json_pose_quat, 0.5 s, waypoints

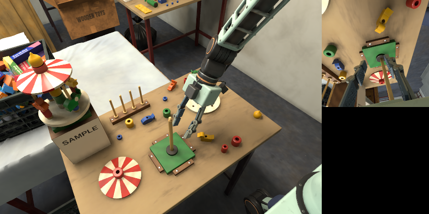R 429 86 93, -2 47 -88, -100 -5 0, 54. Base. Camera 105 330 656, 59 -31 -75, -53 -85 -7
{"arm": {"position": [0.429, 0.086, 0.093], "rotation": [0.168, -0.702, 0.670, 0.174], "gripper": 0.054}, "base": [0.000, 0.000, 0.000]}

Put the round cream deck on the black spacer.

{"arm": {"position": [0.536, -0.084, 0.086], "rotation": [0.136, -0.797, 0.555, 0.196], "gripper": 0.058}}
